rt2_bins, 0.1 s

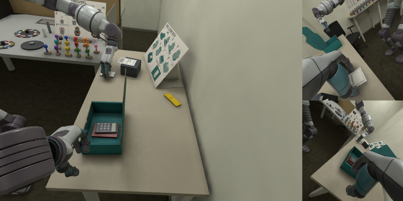R 672 -321 896, 17 1 -99, -4 100 0, 50, tips 22 23 153, 29 93 154, 6 93 154. L 636 342 770, 0 0 -100, 9 100 0, 52, tips 22 -18 153, 30 -91 154, 5 -91 154. Base. Camera 836 -572 1384, 9 74 -67, 99 -2 11

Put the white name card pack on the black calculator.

0 128 128 128 128 128 128 148 128 128 128 128 128 128 128 128 128 128 128 141 128 128 128 175 128 128 128 128 128 128 128 128 128 128 128 128
